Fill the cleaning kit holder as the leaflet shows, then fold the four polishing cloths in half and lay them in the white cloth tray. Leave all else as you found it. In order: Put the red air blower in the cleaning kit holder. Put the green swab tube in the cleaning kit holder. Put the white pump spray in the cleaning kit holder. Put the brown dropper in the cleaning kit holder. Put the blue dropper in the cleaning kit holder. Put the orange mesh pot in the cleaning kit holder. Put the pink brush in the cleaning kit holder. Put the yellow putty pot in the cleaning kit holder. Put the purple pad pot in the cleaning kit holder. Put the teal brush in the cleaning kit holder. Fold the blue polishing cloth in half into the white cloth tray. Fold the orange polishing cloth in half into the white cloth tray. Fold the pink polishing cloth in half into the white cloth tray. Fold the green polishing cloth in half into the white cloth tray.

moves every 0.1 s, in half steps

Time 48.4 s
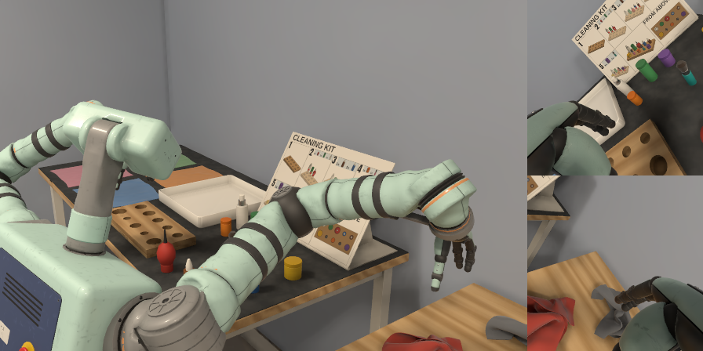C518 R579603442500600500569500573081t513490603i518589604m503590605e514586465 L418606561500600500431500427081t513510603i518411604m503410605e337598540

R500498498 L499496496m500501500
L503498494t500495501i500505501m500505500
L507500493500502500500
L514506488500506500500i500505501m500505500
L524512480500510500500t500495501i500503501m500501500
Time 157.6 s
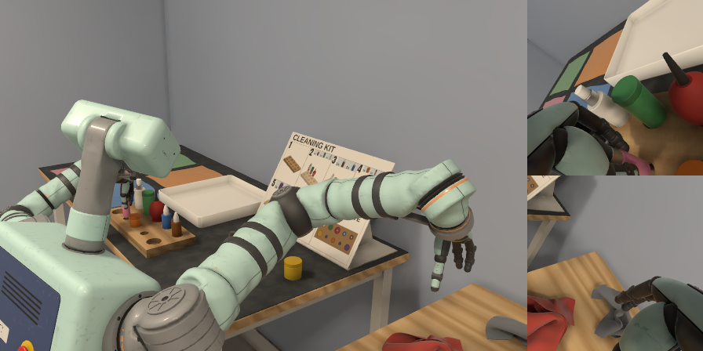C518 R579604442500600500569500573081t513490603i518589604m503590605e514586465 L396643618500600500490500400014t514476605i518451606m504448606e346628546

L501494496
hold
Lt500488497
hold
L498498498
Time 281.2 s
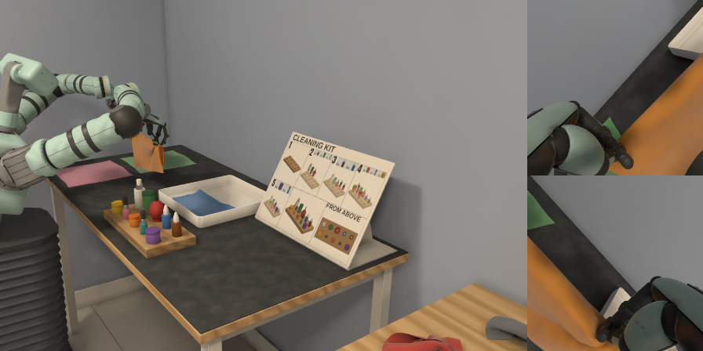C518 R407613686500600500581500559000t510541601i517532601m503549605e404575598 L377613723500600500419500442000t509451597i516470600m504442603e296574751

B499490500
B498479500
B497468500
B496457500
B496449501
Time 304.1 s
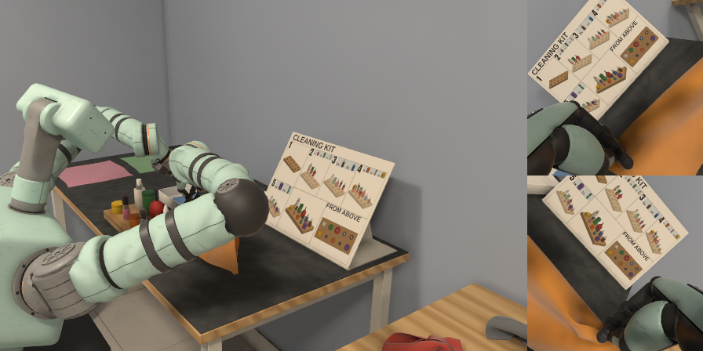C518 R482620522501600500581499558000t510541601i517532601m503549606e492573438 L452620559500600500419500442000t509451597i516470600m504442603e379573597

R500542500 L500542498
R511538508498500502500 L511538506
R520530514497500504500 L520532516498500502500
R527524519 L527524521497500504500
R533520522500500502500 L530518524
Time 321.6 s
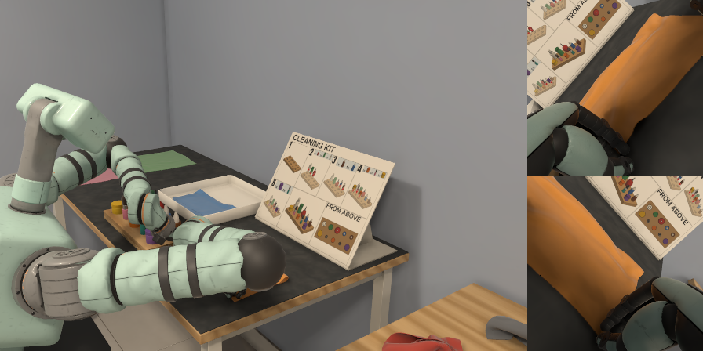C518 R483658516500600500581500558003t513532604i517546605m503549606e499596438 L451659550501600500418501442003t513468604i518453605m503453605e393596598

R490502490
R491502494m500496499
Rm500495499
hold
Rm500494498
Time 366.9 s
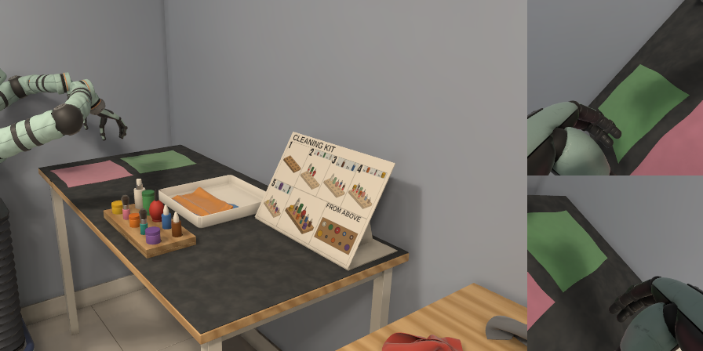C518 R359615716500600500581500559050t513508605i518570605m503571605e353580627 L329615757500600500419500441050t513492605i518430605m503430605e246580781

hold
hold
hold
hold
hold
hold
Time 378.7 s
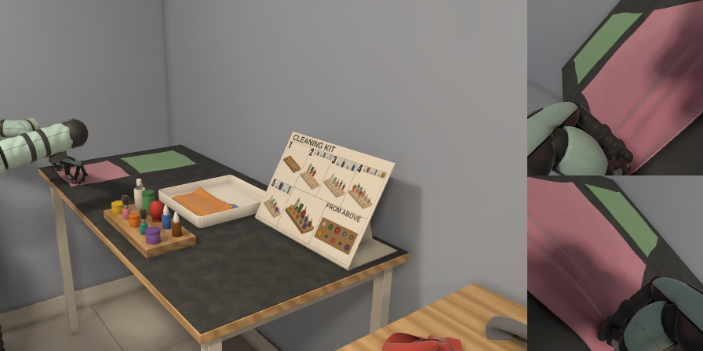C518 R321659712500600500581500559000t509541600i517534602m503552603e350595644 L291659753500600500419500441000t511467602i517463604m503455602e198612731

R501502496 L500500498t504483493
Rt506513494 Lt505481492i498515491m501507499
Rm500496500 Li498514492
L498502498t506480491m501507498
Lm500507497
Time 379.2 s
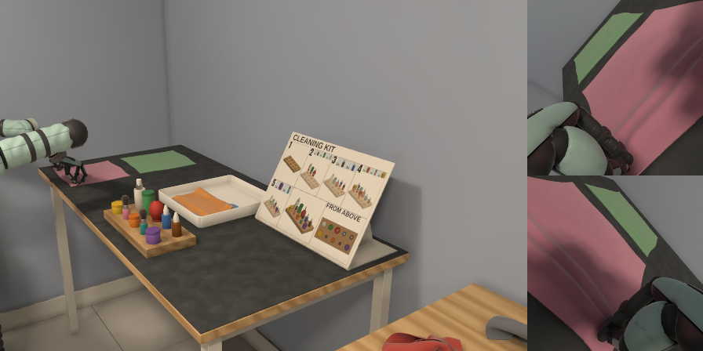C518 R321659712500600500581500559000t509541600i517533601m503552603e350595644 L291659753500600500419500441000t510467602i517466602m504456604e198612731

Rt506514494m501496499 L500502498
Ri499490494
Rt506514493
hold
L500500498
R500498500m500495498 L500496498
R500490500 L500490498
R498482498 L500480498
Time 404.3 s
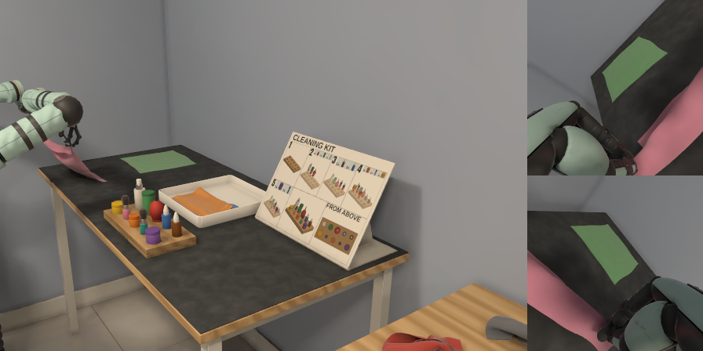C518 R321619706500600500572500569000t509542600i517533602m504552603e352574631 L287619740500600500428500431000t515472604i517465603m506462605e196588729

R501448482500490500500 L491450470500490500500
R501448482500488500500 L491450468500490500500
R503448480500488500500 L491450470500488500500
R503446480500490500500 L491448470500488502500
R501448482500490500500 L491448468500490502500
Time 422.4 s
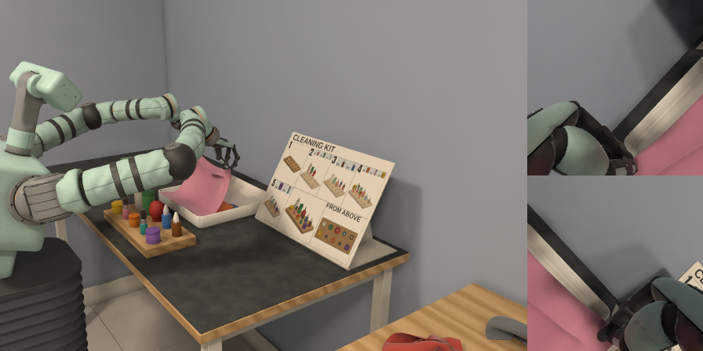C518 R471622642509599506581489558000t509542600i517533602m504552603e447589551 L446621684509599506419511442000t515472604i517465603m506463605e350590687

R523532518505500495500 L525530519505500495500
R525532519505500495500 L523532518505500493500
R523530518503500492500 L524532516503500492500
R524532516503500494500 L525532519503500494500
R524532516505500495500 L524534516505500495500
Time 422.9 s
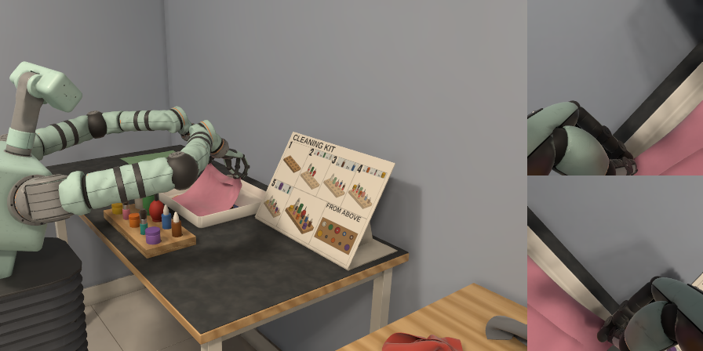C518 R479631648514599509580483558000t509542600i517533602m504552603e448596555 L454631690514599510420517443000t515472604i517465603m506463605e354597685

R524534516505500493500 L522536516505500495500
R522532516505500493500 L522534514503500492500
R518532513505500495500 L518532513503500494500
R514526511 L514526511505500495500
R511520506503500496500 L510520510
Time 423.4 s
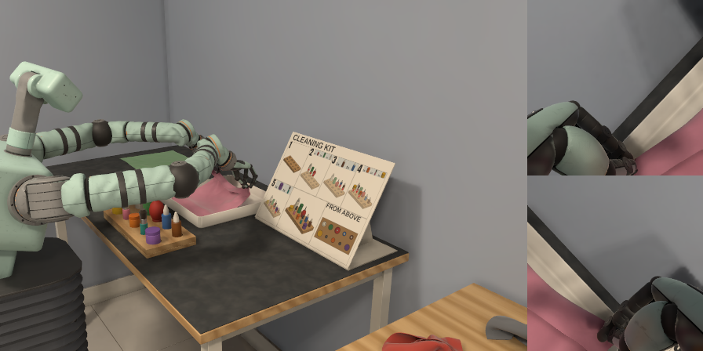C518 R485641653518598513579478557000t509542600i517533602m504552603e447603559 L460641695519597513421523443000t515472604i517465603m506463605e358604683

R506512503 L505512505
R502504502 L502504500500500498500
R500500500500500498500 L500500500
hold
hold
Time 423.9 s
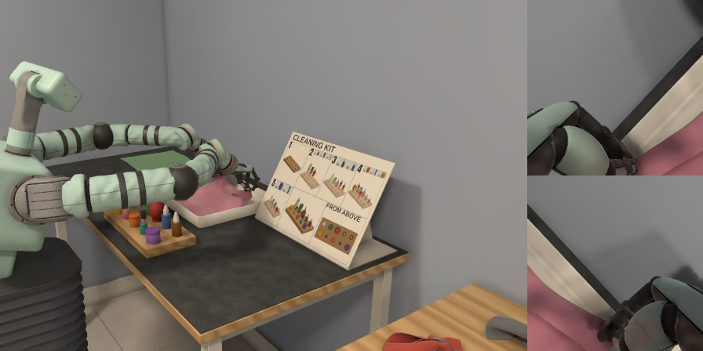C518 R487643654520597514579476557000t509542600i517533602m504552603e447605560 L461643696520597514421524443000t515472604i517465603m506463605e359606682

hold
hold
hold
hold
hold
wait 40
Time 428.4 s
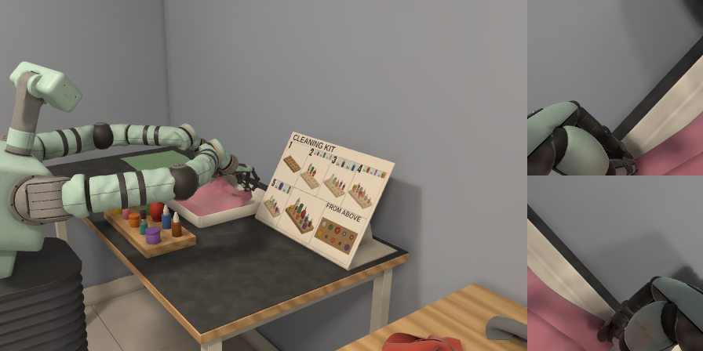C518 R487643654520597514579476557000t509542600i517533602m504552603e447605560 L461643696520597514421524443000t515472604i517465603m506463605e359606682

R500496500 L500496500
R502492500 L502492500
R502486500500500502500 L500484500500500502500
R500478498499500506500 L497478495497500506500
R491474492495500507500 L488474488495500507500
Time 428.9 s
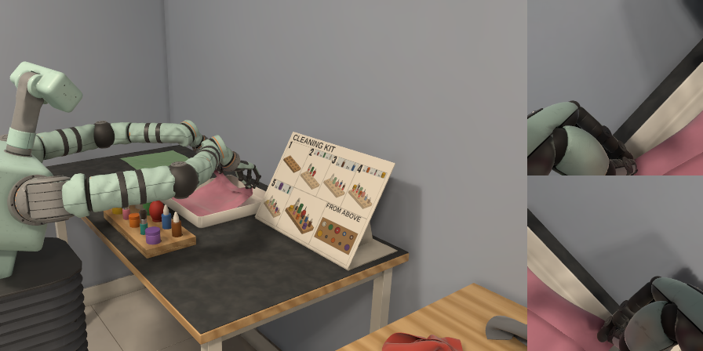C518 R487641654517598513579479557000t509542600i517533602m504552603e446604560 L462640695517598512420521443000t515472604i517465603m506463605e360604681

R482472485492502509500 L476472484494500509500
R475476481492500511500 L471478481492500511500
R471482479492500513500 L470484476490500512500
R470488476492500513500 L468490474492500513500
R470490476492500513500e501484494 L468492474492500513500e495486503
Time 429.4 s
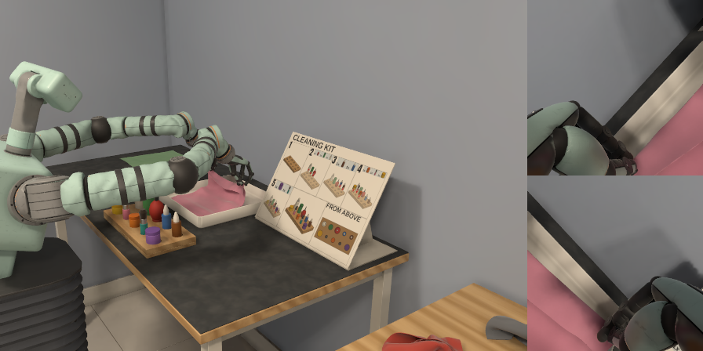C518 R480637648506600505581492558000t509542600i517533602m504552603e447599558 L454636689506600505419508442000t515472604i517465603m506463605e358601683

R470492476492500513500 L468494476492498511500
R470494476492500511500 L468496476492500511500
R471504479492500511500 L470504476492500511500
R475514479492500511500 L471512479492500511500
R475518479492500509500 L473518479492500511500
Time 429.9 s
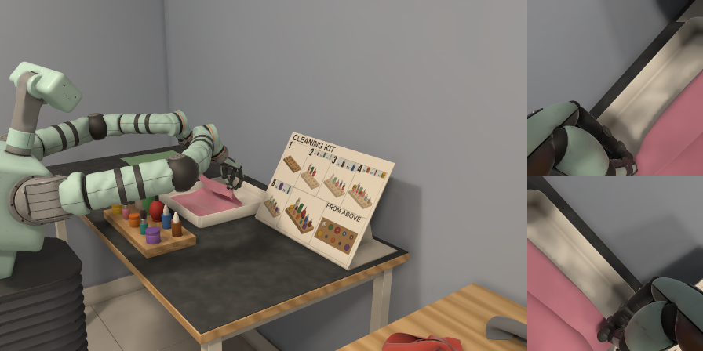C518 R473638643497600499581503558000t509542600i517533602m504552603e448597554 L446638684498600498419497442000t515472604i517465603m506463605e354598685

R475520481492500509500 L473520479494500509500
R475520481492500511500 L471518479494500509500
R477518482492500509500 L473520481492500509500
R477520482495500505500 L473522481495500507500
R477524482 L473522481
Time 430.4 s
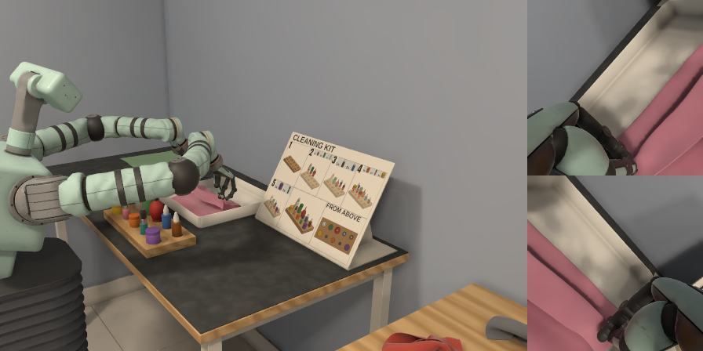C518 R466645637490599492581513558000t509542600i517533602m504552603e449598552 L438645678490599493420487442000t515472604i517465603m506463605e352600688

R476524484500500502500 L475522481
R476524484 L475524481
R476522484502500498500 L475524481
R476522484503500496500 L475522481503500496500
R478518484503500492500 L476520484505500493500
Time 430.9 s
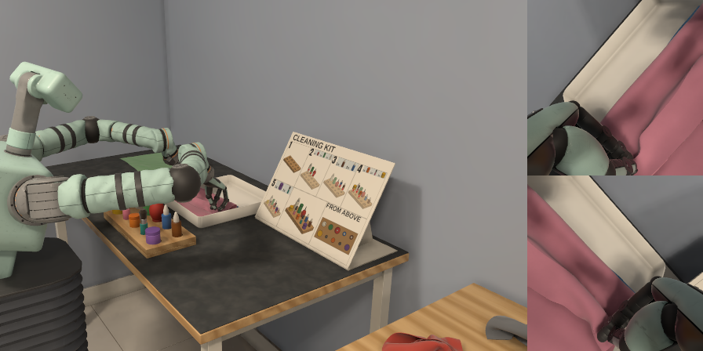C518 R460653633491599494581510558000t509542600i517533602m504552603e450601547 L432652673492599494419490442000t515472604i517465603m506463605e347603691

R482514487505500493500 L480516486505500493500
R487508492505500495500 L486508489503500492500
R491504494503500496500 L491504492503500496500
hold
L498498500500500500500
hold
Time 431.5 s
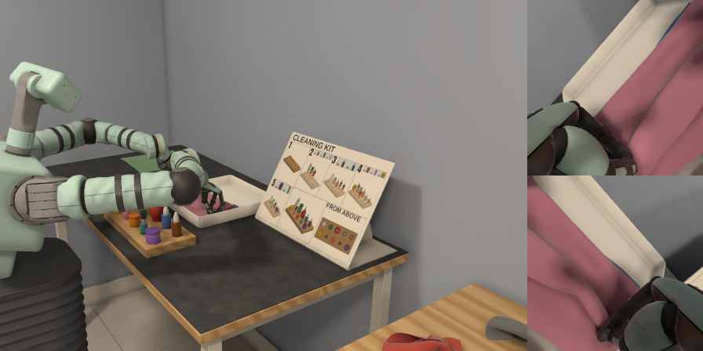C518 R458655632495600497581505558000t509542600i517533601m504552603e451602545 L430655671496600497419495441000t515472604i517465603m506463605e345604692

hold
hold
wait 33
R498494498500500502500 L498494498500500502500
R496490497497500504500 L498490498497500504500
R496484497492500509500 L498486500492500509500
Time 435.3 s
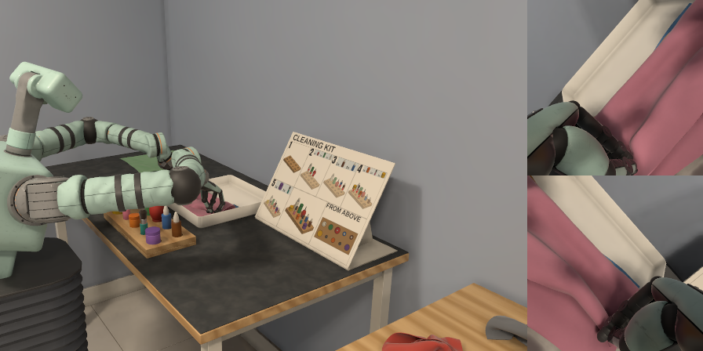C518 R458654631493600495581509558000t509542600i517533601m504552603e451602545 L429654671493600495419492442000t515472604i517465603m506463605e345604692

R496480497489498514500 L498482500489500514500
R496478497487498518500 L498478500487500518500
R496474497484500520500 L498474498484500522500
R496474497486500520500 L498476498486500520500
R496476497489500516500 L498478500489500516500
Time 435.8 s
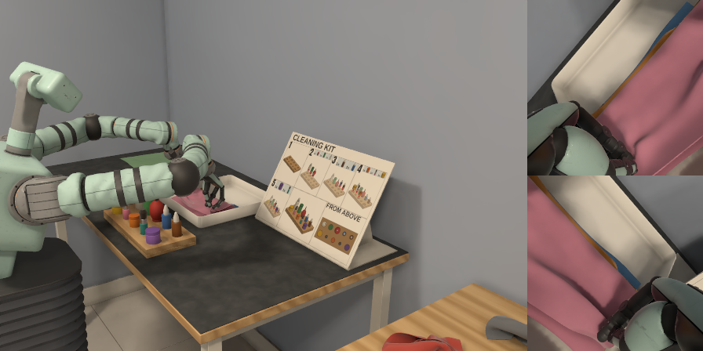C518 R457648631476595483577530556000t509542600i517533601m504552603e449598549 L429649671476595483423470444000t515472604i517465603m506463605e349600689

R496482497492500511500 L498484498492500511500
R496490497495500507500 L498488498495500505500
R496494499 L498494500497500504500
hold
R498496498
hold
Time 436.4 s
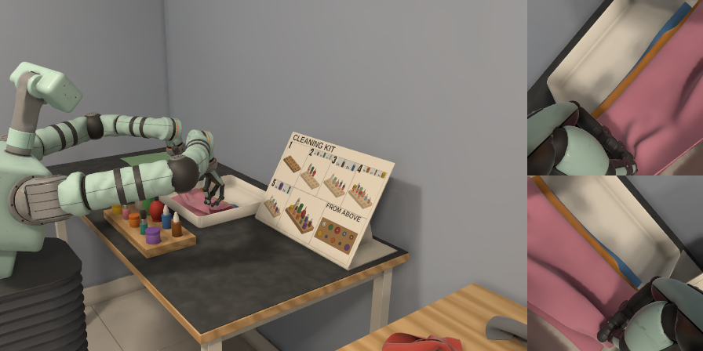C518 R456646630471594480576535555000t509542600i517533601m504552603e449596551 L429647671471593479424464445000t515472604i517465603m506463605e351599688

hold
hold
R502496500 L500494500500500498500
R504492503500500498500 L504492503502500498500
R507488507503500496500 L509488508503500496500
R514484511503500494500 L514482511503500494500
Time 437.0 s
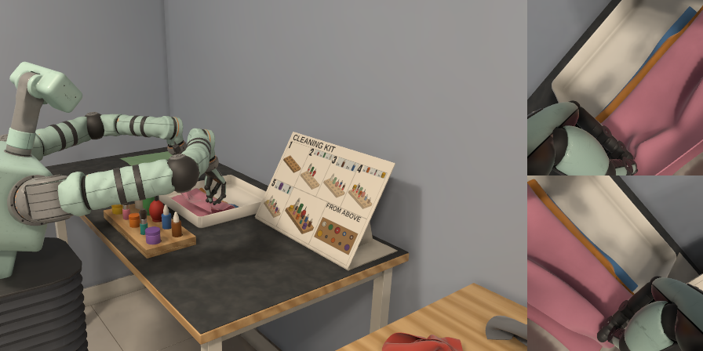C518 R458645632473594481576533555000t509542600i517533601m504552603e449596551 L431646672473594480424467445000t515472604i517465603m506463605e352598688

R520480514505500493500 L520478514505500493500
R522478516506500491500 L523474518508500491500
R524478516506500491500 L525472519508500491500
R523476518506500491500 L525474519508500491500
R523476518506500491500 L525476519506500489500
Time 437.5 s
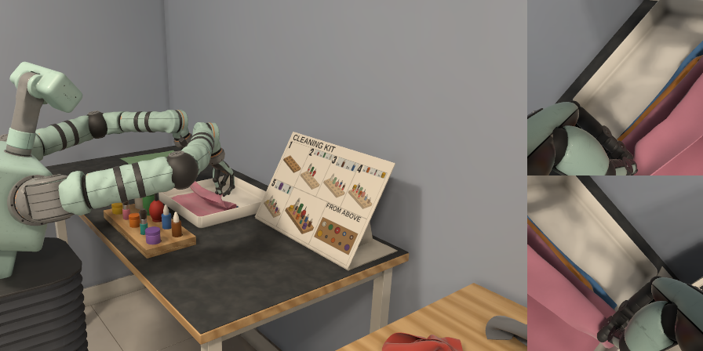C518 R466640637480597485579525557000t509542600i517533601m504552603e448595555 L438639678480597486421476443000t515472604i517465603m506463605e354597685

R525478519508500491500 L525478519506500489500
R527484519508500491500 L527482519508500491500
R527488519506500489500 L529486519508500491500
R527490519508500489500 L529488521508500489500
R529490519508500489500 L529490521508500489500
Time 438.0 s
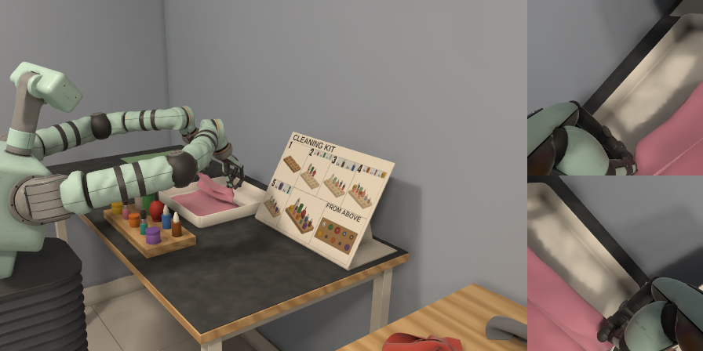C518 R474636643489599491580514558000t509542600i517533601m504552603e446596559 L447636684489599492420486442000t515472604i517465603m506463605e358597682

R527492521508500489500 L529490521508500489500
R525492521508500491500 L527490519508500491500
R518490513505500493500 L518490515505500493500
R505490505 L509490506
R487490492500500502500 L489492492500500500500
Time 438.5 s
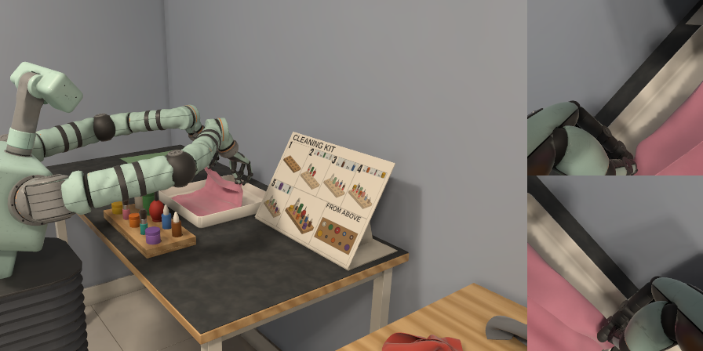C518 R479635647494600495581508559000t509542600i517533601m504552603e445596562 L453634688494600496419493442000t515472604i517465603m506463605e362597678

R473494479495500505500 L471496481497500506500
R468500476492500509500 L463500477494500509500
R470506476492500511500 L466506476492500511500
R471512479492500511500 L468512476490500510500e491498507
R471516479492500513500 L470514476492500511500
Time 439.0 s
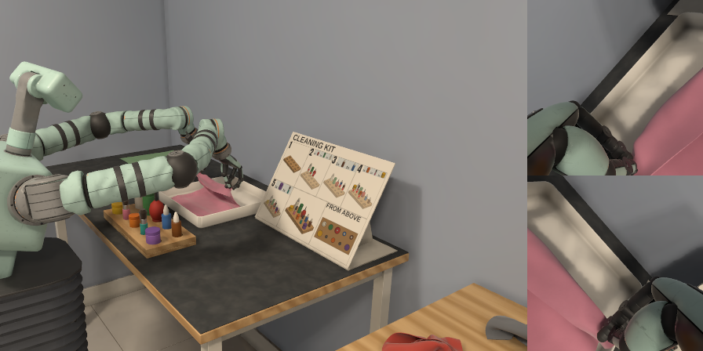C518 R471637641485598489580518558000t509542600i517533601m504552603e446596558 L444637682486599490420483442000t515472604i517465603m506463605e357596683

R471516479492500513500 L469514478492500511500
R471518479492500511500 L469518478492500513500
R473520481492500509500 L471522481492500511500
R476524484494500509500 L473524481492500509500
R476526484494500509500 L474526483492500509500
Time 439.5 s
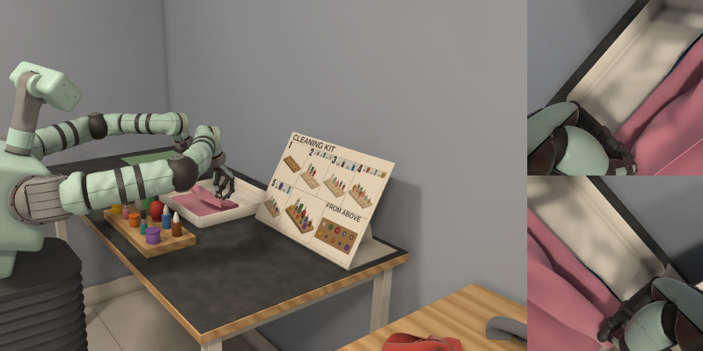C518 R464644636476595483577530556000t509542600i517533601m504552603e448597555 L437643676477596483422471444000t515472604i517465603m506463605e355598685

R477524482492500509500 L476526484494500509500
R478526484495500507500 L476526484495500507500
R482528487497500506500 L478528484495500507500
R486524489497500504500 L484528487
R487520492 L488522490
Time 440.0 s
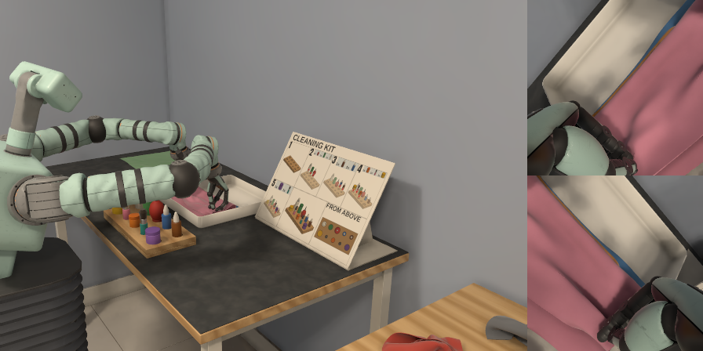C518 R459652632471593479576536555000t509542600i517533601m504552603e448600553 L431652673471594480424465445000t515472604i517465603m506463605e353601687

R491514494 L491514494
R495506495 L492508497
hold
hold
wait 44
R496498499502500498500 L498498498500500498500
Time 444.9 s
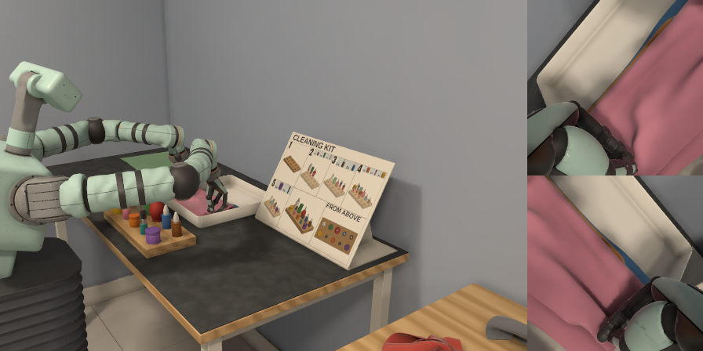C518 R459654632471593479576536555000t509542600i517533601m504552603e449602553 L431654672471594480424465445000t515472604i517465603m506463605e352602687

R496498499505500495500e500498498 L496498497503500494500
R496498497508500489500 L494498497508500489500
R495498495511500484500 L494498497511500484500
R495500495514502480500 L495498495514500480500
R495500495516502478500 L495500495516500478500
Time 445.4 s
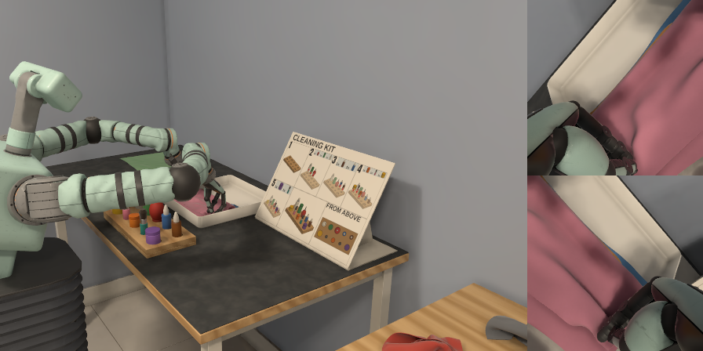C518 R458654632483598487579522557000t509542600i517533601m504552603e450601548 L430654672483598487421479443000t515472604i517465603m506463605e348603690

R494500497516500480500 L495500495514500480500
R494500497513500484500 L494500497511500484500
R496500497508500487500 L496500497508500489500
R496498497505500493500 L496498497505500493500
hold
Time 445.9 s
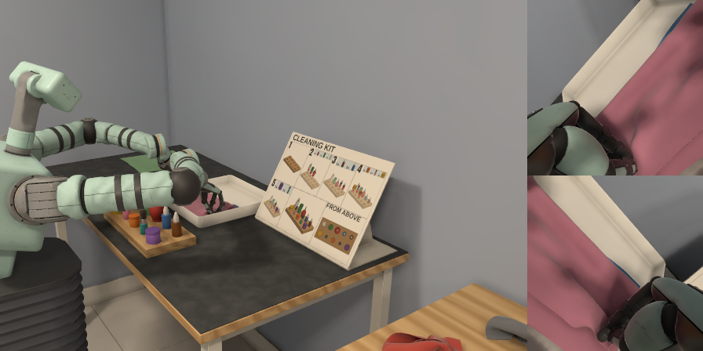C518 R458655631497600498581504558000t509542600i517533601m504552603e451602544 L430655671497600497419496442000t515472604i517465603m506463605e345604692

hold
hold
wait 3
R498498500 L498498500
R498500500 L498500500
R498502500 L498500498
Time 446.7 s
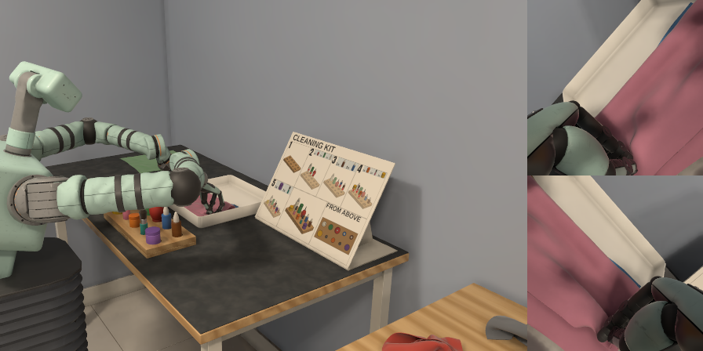C518 R458655632496600498581504558000t509542600i517533601m504552603e451602544 L430655671497600497419496442000t515472604i517465603m506463605e345604692

R498502498 L498500498
R498502498500500498500
L498500500
R498500500
hold
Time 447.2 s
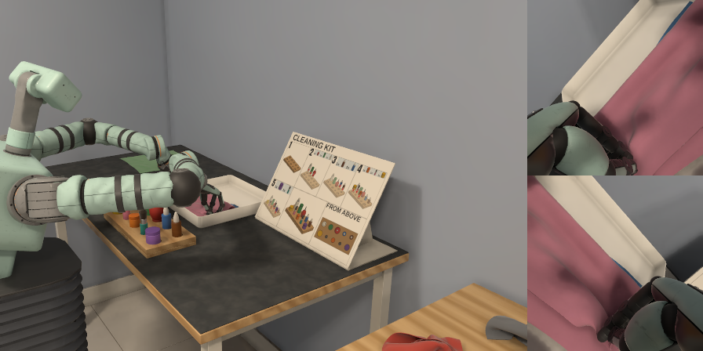C518 R458656632497600498581503558000t509542600i517533601m504552603e451603544 L430656671497600497419496442000t515472604i517465603m506463605e345605692

R498500498
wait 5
Rt506510495i499492496m500496499 L498498498t500483494i499506497m498504497
Rt504497501i501506502m500502501 Lt499494497i501492502m498496499
Rt503480504i502519504m500508501 Lt498508500i502479503m499480501
Rt503474504i501529503m500511501 Lt498514500i501476502m499478501
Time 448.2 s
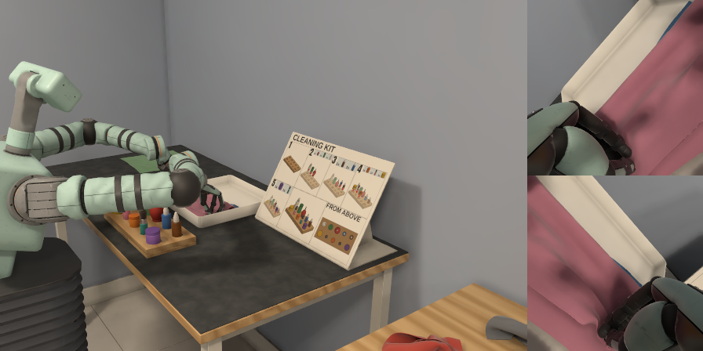C518 R458656631497600498581503558000t510535601i518541603m504555604e451603544 L430656671497600497419496442007t514473603i519453605m504453605e345605692

Rt504472504i501526502m500512502 Lt499515501i500480501m500481500
Ri499525500m500510502 Li499488500m499482499
Rt501494500i499520499m500506501 L498498500m500486499
Ri499515499 Lm499489500
Rt500502500m500503501
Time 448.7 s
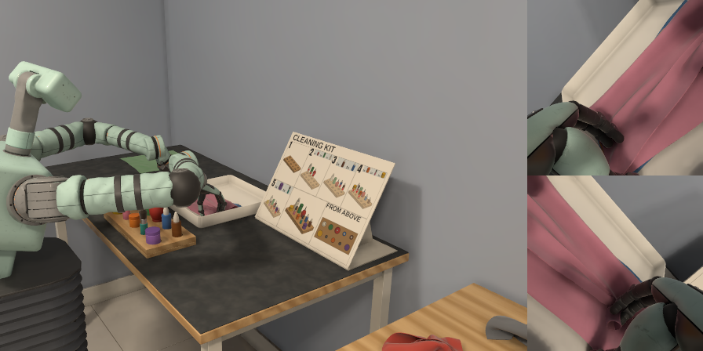C518 R458656631498600498581503558042t513514604i517570604m503566605e451603544 L430656671497600497419496442039t513485604i518437606m503430604e345605692

Ri499504500 Li500499499m500498500
Ri500502500m500500501 Lm500500501
Ri500500501 Lm500502501
Ri500499501m500499501 L500500500m500503501
Ri500498501 Li500500501m500504501
Ri500497501m500499501 L498500498m500504501
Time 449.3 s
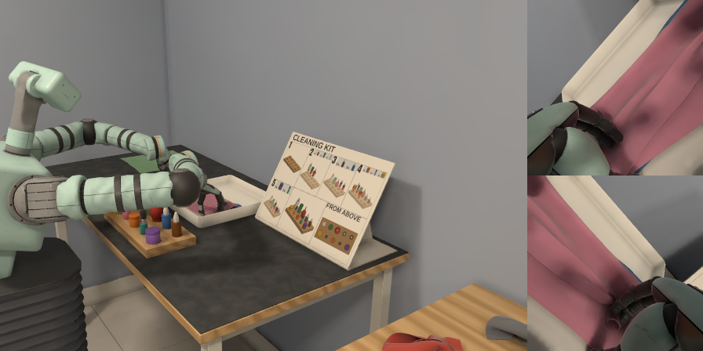C518 R458656632498600498581503558040t513515604i517569605m503565605e451603544 L430656671497600497419496442039t513485604i518436605m503433605e345605692

Ri501496501m500499501 Lm500504500
Ri501496501m500499501 L498500498500500500500m501504500
Ri500496501m500499501
R496502497i500496500 Lm500503501
Ri500496500 L496500497
